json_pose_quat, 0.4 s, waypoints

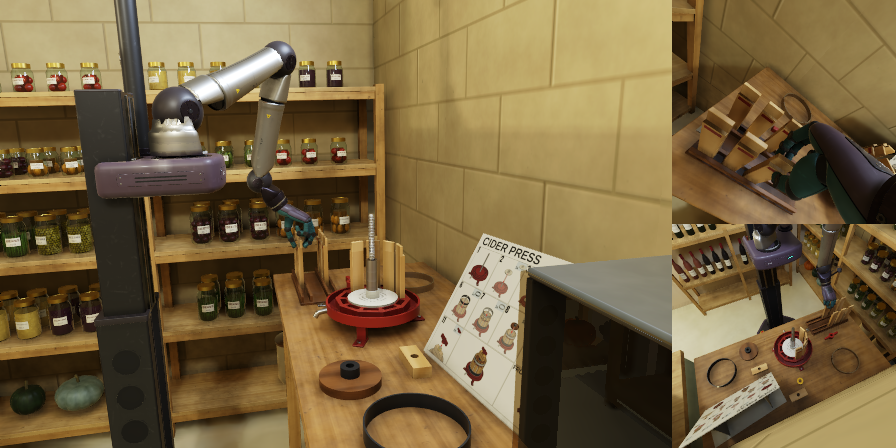R 363 265 153, 0 0 -100, 100 0 0, 19, tips 15 30 124, 24 64 125, 7 64 125, -9 40 66, -21 39 60. Base. Camera 199 -1204 515, 19 96 -20, 98 -20 -3
{"arm": {"position": [0.363, 0.265, 0.153], "rotation": [0.001, -0.708, -0.706, 0.001], "gripper": 0.019, "thumb": [0.015, 0.030, 0.124], "index": [0.024, 0.064, 0.125], "middle": [0.007, 0.064, 0.125], "ring": [-0.009, 0.040, 0.066], "little": [-0.021, 0.039, 0.060]}, "base": [0.000, 0.000, 0.000]}

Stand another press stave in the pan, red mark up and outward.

{"arm": {"position": [0.363, 0.265, 0.140], "rotation": [0.001, -0.711, -0.703, 0.000], "gripper": 0.008, "thumb": [0.015, 0.036, 0.124], "index": [0.024, 0.057, 0.125], "middle": [0.007, 0.057, 0.125], "ring": [-0.010, 0.041, 0.066]}, "base": [0.000, -0.001, 0.000]}
